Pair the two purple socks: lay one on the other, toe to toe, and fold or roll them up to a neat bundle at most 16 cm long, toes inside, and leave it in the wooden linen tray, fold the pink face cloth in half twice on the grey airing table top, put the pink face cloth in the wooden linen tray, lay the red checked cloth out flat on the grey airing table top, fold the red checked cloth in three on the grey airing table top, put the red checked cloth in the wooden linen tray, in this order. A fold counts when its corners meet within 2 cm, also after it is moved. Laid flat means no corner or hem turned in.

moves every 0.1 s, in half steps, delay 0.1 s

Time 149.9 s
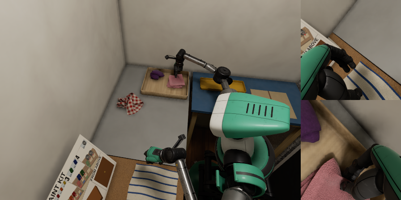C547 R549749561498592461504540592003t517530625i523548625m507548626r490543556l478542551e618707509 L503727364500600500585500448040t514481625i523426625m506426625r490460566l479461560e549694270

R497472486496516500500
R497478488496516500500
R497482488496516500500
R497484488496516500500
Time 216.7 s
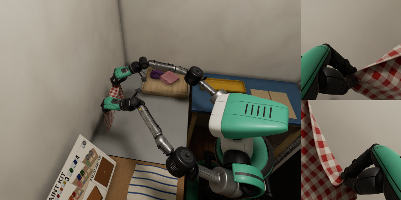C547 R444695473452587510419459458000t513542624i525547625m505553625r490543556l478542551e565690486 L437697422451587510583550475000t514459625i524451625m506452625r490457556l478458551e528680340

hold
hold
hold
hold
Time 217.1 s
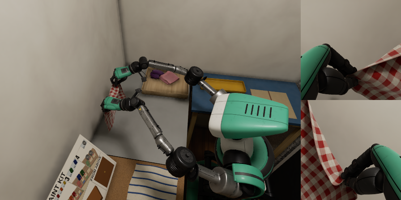C547 R444695473452587510419459458000t513542624i525547625m505553625r490543556l478542551e565690486 L437697422451587510583550475000t514459625i524451625m506452625r490457556l478458551e528680340

hold
hold
hold
hold
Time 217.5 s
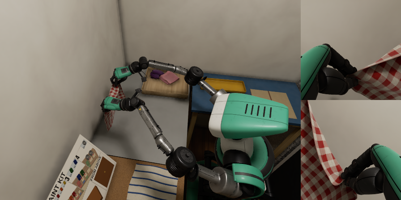C547 R444695473452587510419459458000t513542624i525547625m505553625r490543556l478542551e565690486 L437697422451587510583550475000t514459625i524451625m506452625r490457556l478458551e528680340

hold
hold
hold
hold
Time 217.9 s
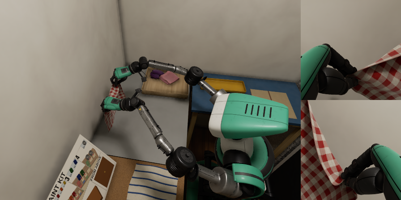C547 R444695473452587510419459458000t513542624i525547625m505553625r490543556l478542551e565690486 L437697422451587510583550475000t514459625i524451625m506452625r490457556l478458551e528680340

hold
hold
hold
hold
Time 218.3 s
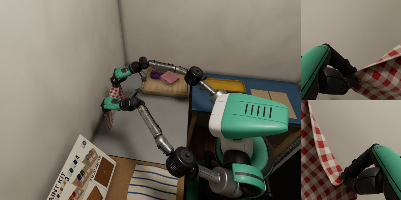C547 R444695473452587510419459458000t513542624i525547625m505553625r490543556l478542551e565690486 L437697422451587510583550475000t514459625i524451625m506452625r490457556l478458551e528680340

hold
hold
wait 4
R506526498500498502500 L504526502
R512552495 L512554503e495504486
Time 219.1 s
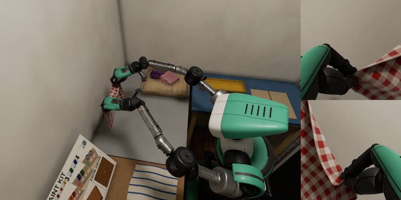C547 R444695473452587510419459458000t513542624i525547625m505553625r490543556l478542551e565690486 L437697422451587510583550475000t514459625i524451625m506452625r490457556l478458551e528680340

R524566494 L526568498
R539564491e545514541 L540564493
R553562488 L551564488
R561558488 L559560488498500498500
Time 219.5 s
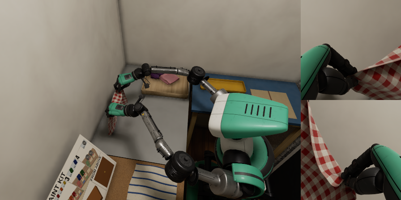C547 R448709472451587510419459458000t513542624i525547625m505553625r490543556l478542551e572695493 L442710422451587510583550475000t514459625i524451625m506452625r490457556l478458551e526680334

R563562487500498494500 L563562487498500494500
R563558487497498492500 L563560487497500492500
R565558487497500490500 L563560487497500492500e498504478
R567558487499500490500 L565558487497500490500e501500482
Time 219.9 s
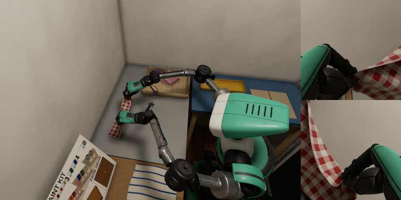C547 R464723469453588509418461458000t513542624i525547625m505553625r490543556l478542551e587700503 L457725419454588509584547474000t514459625i524451625m506452625r490457556l478458551e525682326

R567556487499500490500 L567556487497500490500
R567556485497500488500 L565556485497498490500
R567558485495498488500 L565560485497500490500
R563556487495498486500e541510511 L563556487497500492500e499508492
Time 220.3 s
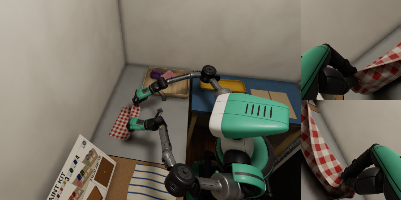C547 R477734466459591508416466458000t513542624i525547625m505553625r490543556l478542551e594703506 L470736416459591508587542474000t514459625i524451625m506452625r490457556l478458551e525683323

R553548490491498483500 L557548490e498506496
R546536493484498479500 L547540491500500500500e498508500
R542534495482498477500 L543536491500500502500e496508500
R544532493484498477500 L547534491500500502500e496510504
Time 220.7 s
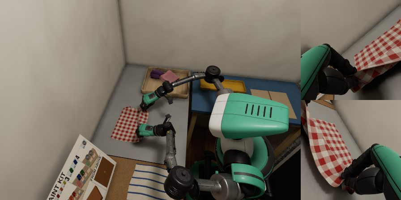C547 R489745464470595501413473459000t513542624i525547625m505553625r490543556l478542551e602705508 L483747414462592508588539474000t514459625i524451625m506452625r490457556l478458551e524685322

R553526490491498483500 L557526490500500502500e498502504
R561518488497498486500 L563518487
R561518488501500490500 L561514488
R549522490501500492500 L551514488498500500500
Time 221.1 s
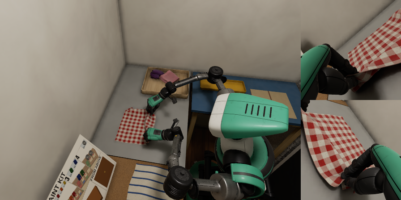C547 R501751462483598493410482460000t513542624i525547625m505553625r490543556l478542551e608707509 L495753411460591509587541474000t514459625i524451625m506452625r490457556l478458551e524686322

R526528494 L528516494
R506530498 L506516500
R500520500500500498500
hold
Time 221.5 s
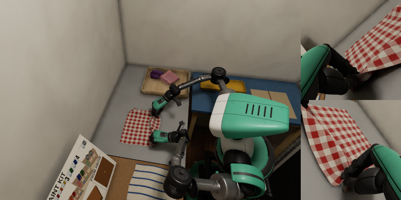C547 R508757460487599494410485460000t513542624i525547625m505553625r490543556l478542551e612709509 L502756410460591508587541473000t514459625i524451625m506452625r490457556l478458551e523688324

hold
hold
hold
hold
R500502500
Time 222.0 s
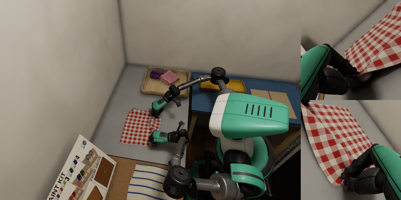C547 R508758460487599494409486460000t513542624i525547625m505553625r490543556l478542551e612709509 L501756410460591508588540473000t514459625i524451625m506452625r490457556l478458551e523688324

R500504500
hold
R500504498
hold
R502502500t506530485i495489495m501487493r500499501l500500501
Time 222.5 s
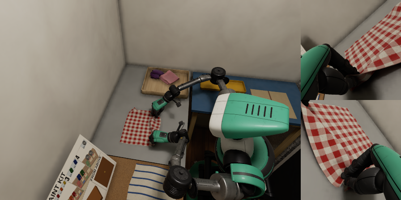C547 R508758460487599494409486460000t513542624i525547625m505553625r490543556l478542551e612709509 L501756410460591508588540473000t514459625i524451625m506452625r490457556l478458551e523688324

R504500504t504509495i499504501m501501498r500498503l501499503
R506498506t502484500i500521502m500516500r500499505l501498507
R506498506t501475500i499526500m498518500r500498506l500498504
R506496506t501472501i499522499m499521501r500499504
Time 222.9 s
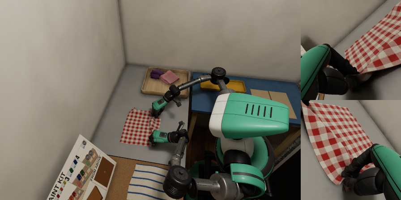C547 R508758461487599494409486460000t514542623i525554626m507558624r490542559l479540554e613709509 L501756410460591508588540473000t514459625i524451625m506452625r490457556l478458551e523688324

R508498505t500485500i499513498m500511500r500500502l500500502
R508500505t500493500i499505500m500505500r500500502
R506500504t500499500i500501500r500500502
R506500504r500500502l500500502
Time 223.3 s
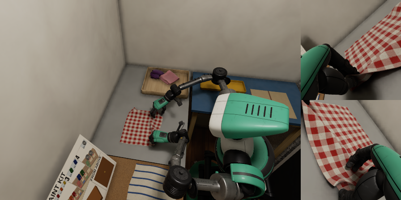C547 R510758462487599494409486460044t515517624i524576625m506577625r490541563l478539557e615709509 L501756410460591508588540473000t514459625i524451625m506452625r490457556l478458551e523688324

R506500506r500500502
R506502506l501500501
R506504506r500499501
R506504506
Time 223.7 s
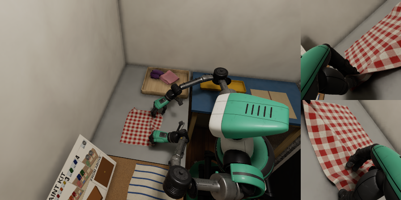C547 R511758463487599494409486460044t515517624i524576625m506577625r490541566l478539559e617710509 L501756410460591508588540473000t514459625i524451625m506452625r490457556l478458551e523688324

R506504506
R508506505t499498501
R508506505
Rt499496501
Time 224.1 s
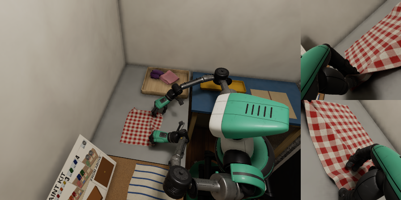C547 R512758464487599494409486460042t515519624i524576625m506577625r490540566l479539559e618710509 L501756410460591508588540474000t514459625i524451625m506452625r490457556l478458551e523688324

hold
R502506502t499494500
Rt499493500
R500506502500500500500
Rt500493501
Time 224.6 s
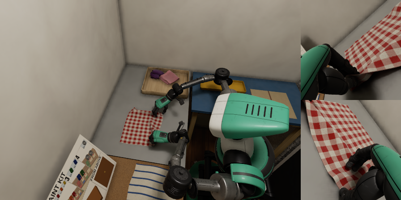C547 R513758465487599494409486460043t515519624i524576625m506577625r490540566l479539559e619710509 L501756410460591508588540473000t514459625i524451625m506452625r490457556l478458551e523688324

L502500500t505465482i494517492m498516490
Rt500494501 L506498498t503477489i497508496m499507494r500501502l500500501
Rt500494501 L510498497t501499497i500493500m500491499r500501504l501502505e502492500
L510498495t501513500i500484501m500481501r500502509
Rt500494500 L510498495t500517501i499483500m501482501r500501505l501502506
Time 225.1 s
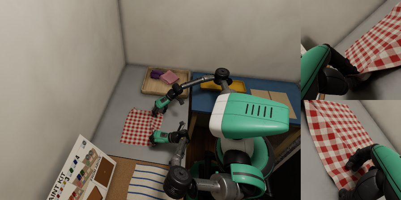C547 R513758465487599495409486460043t515518624i524576625m506577625r490540566l479539559e619710509 L503756409460591508588541474000t515458624i525449626m505449625r490458558l478459553e523687324

Rt500493500 L510496495t500516501i499487499m501487500
L512498495t500507500i499495499m500496499r500500502l500501503
L512498497t500501500i500499500l500500502
R502502502 L512498497m500501500r500500502
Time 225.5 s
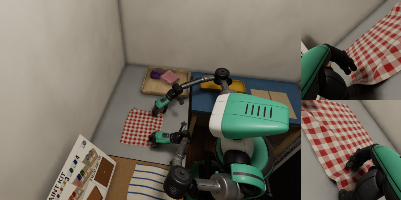C547 R513758465487599495409486460045t515516624i524576625m506577625r490540566l479539559e619710509 L505756408460591508587541473028t515475624i523432625m506431625r490459563l479461558e524687323

R502486500502500494500 L512498495
R500466498503500490500t501497501 L510494495500500498500t500501500i500499500m500499501r500501501
R496452498505500490500t501502500 L506486496497500492500
R498450498507500487500t500505500 L504478498495500486500t500503500i500497500m500497500
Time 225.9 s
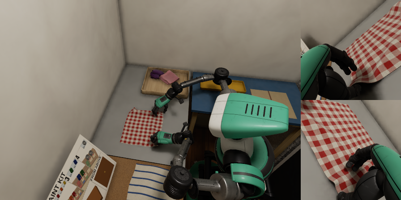C547 R513755465491600496409490460050t515512625i524576625m506577625r490540566l479539559e617710509 L507755408461592508588540473027t515474625i524432625m506432625r490459565l478461560e524686322

R498456498505500490500 L504470500495500480500e511480485
R498466500503500492500t500503500 L502466500494500478500t500503500i500498500m500498500
R500482500 L504466502494500478500i500498500m500498500
L504472502495500480500t500503500i500498500m500498500
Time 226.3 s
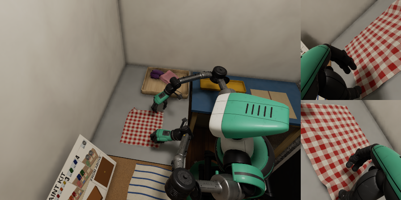C547 R513745465499600500409499459045t515516625i524576625m506577625r490540566l479539559e612706509 L509748407475597504593525472033t515477625i524429625m506429625r490460566l478461560e526682318

L502476500495500484500t500502500i500498500m500498500
L502482500497500488500
L502490500497500492500
L500496500
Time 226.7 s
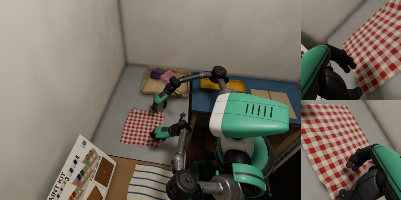C547 R513745465500600500409500459045t515517625i524576625m506577625r490540566l479539559e612706509 L509744407484599501595515471037t515479625i524427626m506427625r490460566l478461560e526682317

L500500500500500500500
hold
R498494500t500504500i500497500m500497500 L500494498
R492470503t500505499i500498500m500498500 L494474500
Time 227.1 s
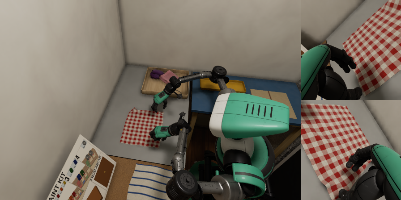C547 R513745465500600500409500459044t515517625i524576625m506577625r490540566l479539559e612706509 L509744407486599500595514471037t515479624i524427626m506427625r490460566l478461560e526682317

R482450505500502500500t501514498i499494499m500494499r500500498l500500498 L482456503e509480491
R472450508500512500500t500504500i500496500m500496500r500501500l500499500 L462454507500502498500
R465464511500522500500t500502500i500496500m500496500l500500501 L442468508500502494500
R461486513500530500500t500505499i500497500m500497500r500501500l500500501 L425496511499504492500
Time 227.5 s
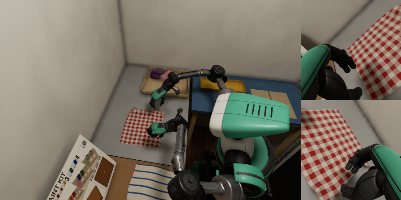C547 R509736466499600500406499465030t516526624i524571625m506571625r490540565l479539559e608704508 L503736408487599500595513471037t515479624i524427626m506427625r490460566l478461560e528679316

R461500515500534500500t501517496i499492499m500492498r500500497l500501498 L415518514501504492500
R463508513502534500500t500501500i500499500m500499500r500499500l501500500 L413528514501504492500e487526515
R465508513502534500500t499493502i500502501l500500501 L415528514501504492500e487522521
R465508513500534502500r500500502e469486492 L421526514501504492500
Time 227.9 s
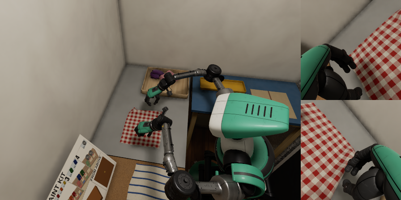C547 R500736469500600500401500489018t516533623i523566625m506567624r490540565l479539559e601702507 L485740411494600500595506468037t515479624i524427626m506427625r490460566l478461560e525684318

R465508513500534502500 L429522513502504494500
R465508511502536502500t500498500 L441518510500504496500
R465510513502536500500 L456516507500502496500
R465508513500534500500 L476508504
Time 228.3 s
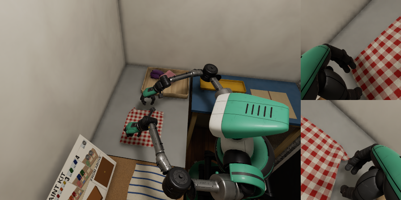C547 R492738472500600500401500516029t515525625i523569626m506569625r490540566l478539560e595700505 L471744413499600500594501465037t515479624i524427626m506427625r490460566l478461560e523689323

R465508513500534502500
R465508511502534502500
R465508511502534500500e458484479 L502500500
R465508511500534500500
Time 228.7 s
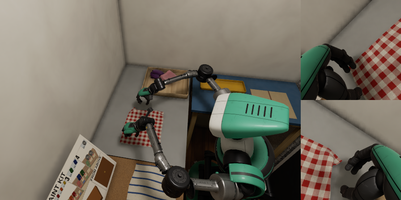C547 R484740475500600501409499541029t515524624i523569626m506569625r490540566l478539560e586698502 L469745414500600500594500465037t515479624i524427626m506427625r490460566l478461560e522691325

R463506513500534502500
R465508513502534502500
R465508513502534502500
R467506510500532500500
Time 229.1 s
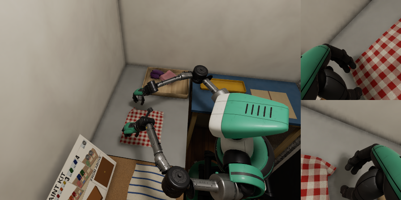C547 R476742478499600501422499563029t515524624i523569626m506569625r490540566l478539560e576696497 L469745414500600500594500465037t515479624i524427626m506427625r490460566l478461560e522691324

R470506508500530500500
R476504508502524500500
R482504507502518500500
R490502505
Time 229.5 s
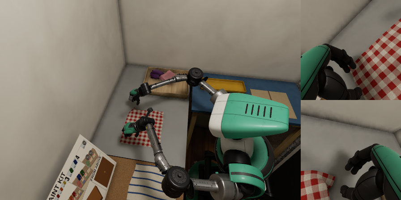C547 R470743480500600501436499577030t515524624i523569626m506569625r490540566l478539560e568696490 L469745414500600500594500465037t515479624i524427626m506427625r490460566l478461560e522691324

R498500500500504502500
hold
hold
R492512507506498504500
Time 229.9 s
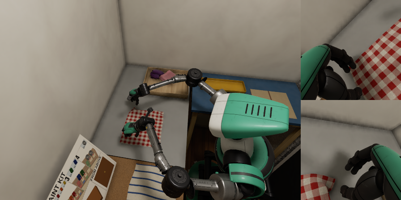C547 R469743480499600501439498579030t515524624i523569626m506569625r490540566l478539560e566696489 L469745414500600500594500465037t515479624i524427626m506427625r490460566l478461560e522691324

R483524513511498507500
R479532514511500509500e492508495
R481532513511500509500
R485534509511500507500
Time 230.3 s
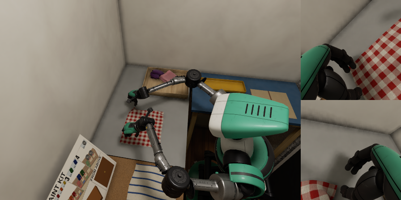C547 R465749483494600508439490579030t515524624i523569626m506569625r490540566l478539560e565698488 L469745414500600500594500465037t515479624i524427626m506427625r490460566l478461560e522691324

R492536503508500505500
R498532498
R502526496
R502512496
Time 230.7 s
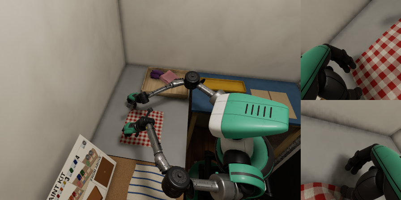C547 R464756483491599513439484578030t515524624i523569626m506569625r490540566l478539560e564701488 L469745414500600500594500465037t515479624i524427626m506427625r490460566l478461560e522691324

R502504498
hold
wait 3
R502502500
hold
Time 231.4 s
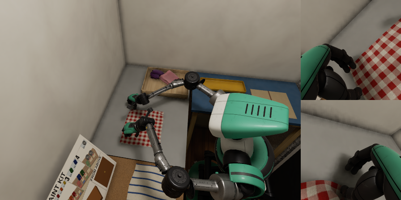C547 R464757483491599513439484578030t515524624i523569626m506569625r490540566l478539560e563701488 L469745414500600500594500465037t515479624i524427626m506427625r490460566l478461560e522691324

R500502502
R494502504
R490504507
R489504509
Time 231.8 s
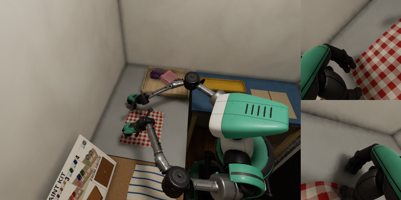C547 R463758484491599513439484578029t515524624i523569626m506569625r490540566l478539560e563702488 L469745414500600500594500465037t515479624i524427626m506427625r490460566l478461560e522691324

R487502511
R487502511 L500500502
R489502511
R489502509
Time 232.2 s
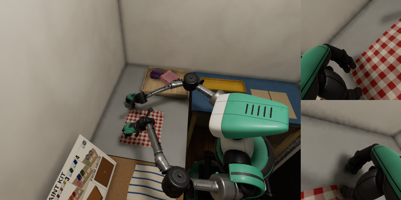C547 R460758486491599512439485578029t515525624i523569626m506569625r490540566l478539560e562702486 L469745414500600500594500465037t515479624i524427626m506427625r490460566l478461560e522691325

R489502509
R489500509
R489500511t501499500
R492500507
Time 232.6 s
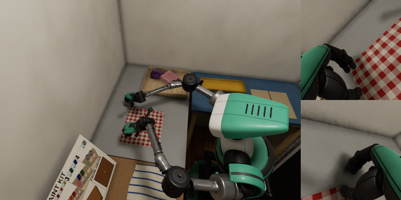C547 R458758488491599512439485578029t515524624i523569626m506569625r490540566l478539560e560703485 L469745414500600500594500465037t515479624i524427626m506427625r490460566l478461560e522691325

hold
Rt501500500
hold
hold
R506474498t501498500i500502499m500502500
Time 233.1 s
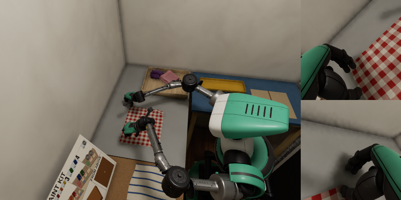C547 R457758488491599513439485578030t515524624i523569626m506569625r490540566l478539560e560703484 L469745414500600500594500465037t515479624i524427626m506427625r490460566l478461560e522691325

R514446495500498500500t501496500i500503499m500503500
R521430490498492500500t500496501i500504500m500504501
R527434490498484500500t499498500
R527458490496474498500m500502500e538480531
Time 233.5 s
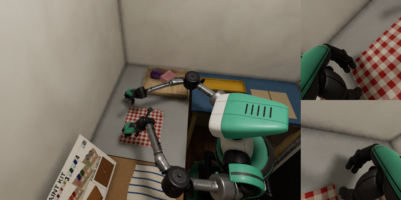C547 R461747487490599512436485575037t516520625i523573625m506572625r490540566l478539560e563700487 L469745414500600500594500465037t515479624i524427626m506427625r490460566l478461560e522691325

R525486490496468496500
R523498490496466494500
R523502490496464494500
R523500490496464494500
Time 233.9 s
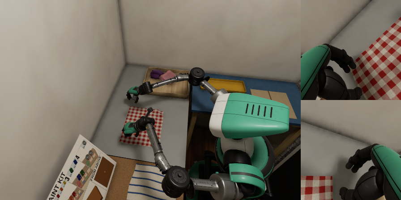C547 R467743484491599506417489555038t515520624i523573626m506574625r490540566l478539560e573698495 L469745414500600500594500465037t515479624i524427626m506427625r490460566l478461560e522691325

R523498490498466494500
R523498490498466494500
R523500490496464496500
R523500490496466494500
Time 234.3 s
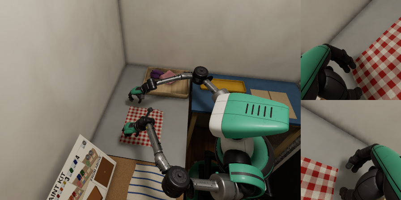C547 R472743482494600502405493532038t515520624i523573626m506574625r490540566l478539560e580700499 L469745414500600500594500465037t515479624i524427626m506427625r490460566l478461560e522691325

R523500490498466494500e519500511
R521498490500468494500e519498509
R519498491500470494500e515502507
R518498493498474496500e510500505
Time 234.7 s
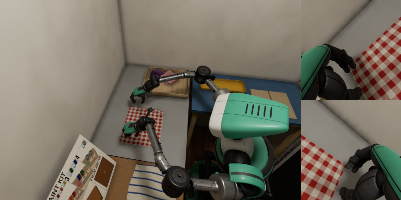C547 R476743480497600501401497511038t515520624i523573626m506574625r490540566l478539560e583700501 L469745414500600500594500465037t515479624i524427626m506427625r490460566l478461560e522691325

R514502495498480496500e510506505
R508500495500490498500e502504502
hold
R500498500500500500500
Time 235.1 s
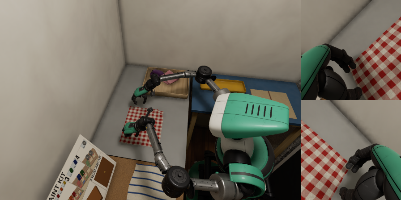C547 R479744479499600500400499499038t515520624i523573626m506574625r490540566l478539560e585701502 L469745414500600500594500465037t515479624i524427626m506427625r490460566l478461560e522691325

hold
hold
R502522496500498500500 L500522498
R503544492 L500546496
R505554492500498498500 L500556496
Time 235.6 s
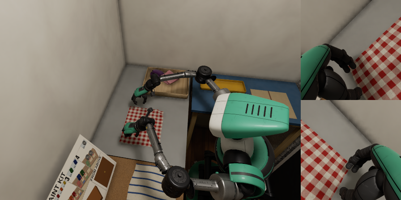C547 R479745478499600500400499498038t515520624i523573626m506574625r490540566l478539560e585701502 L469747414500600500594500465037t515479624i524427626m506427625r490460566l478461560e522692325

R503552492 L498552496e496516500
R502542496 L500542498
R502530500 L502530500
R502514500 L500516500
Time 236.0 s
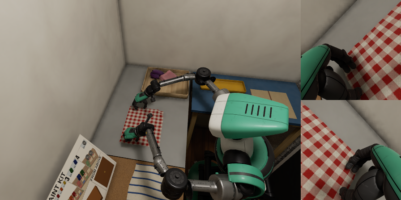C547 R479756477500600500400500497038t515520624i523573626m506574625r490540566l478539560e585705503 L469758413500600500594500465037t515479624i524427626m506427625r490460566l478461560e521696324

hold
hold
L502498500
hold
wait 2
